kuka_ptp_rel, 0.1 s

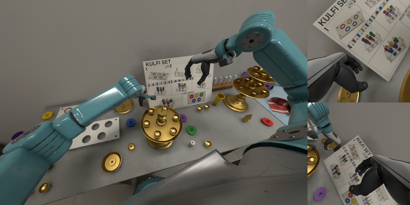R joints 24 74 9 131 76 -87 28, 410 -350 252, 0 0 -100, 98 19 0, 42, tips 15 18 125, 24 75 125, 7 75 125. L joints 73 -4 -77 76 34 -73 51, 522 -132 87, 0 0 -100, -89 45 0, 36, tips 15 -21 124, 24 -72 125, 6 -73 125. Torso joints 298. Base. Head -24 50. Camera 142 -32 529, 59 -27 -76, -41 -91 0

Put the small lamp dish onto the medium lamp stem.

R: PTP_REL {A1 -0.06, A2 -0.02, A3 0.09, A4 -0.05, A5 0.02, A6 -0.01, A7 -0.07}
R: GRIP(42.5)
L: PTP_REL {A1 0.13, A2 0.95, A3 -0.07, A4 0.75, A5 0.36, A6 0.12, A7 -0.09}
L: GRIP(37.0)
